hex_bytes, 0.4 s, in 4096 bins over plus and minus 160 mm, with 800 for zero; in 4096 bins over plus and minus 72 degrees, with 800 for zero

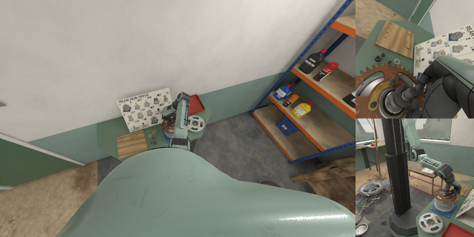R -64 851 526, 8 100 0, -100 8 3, 1, tips 22 40 129, 24 68 131, 8 53 89, -14 49 80. Base. Head -14 58. Camera 993, 0 84 53, 100 0 0

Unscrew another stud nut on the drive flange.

80E81F8017FC7A9453FFF8118677D781B79E7D78027FF7AB8007FF7C2800800800800800
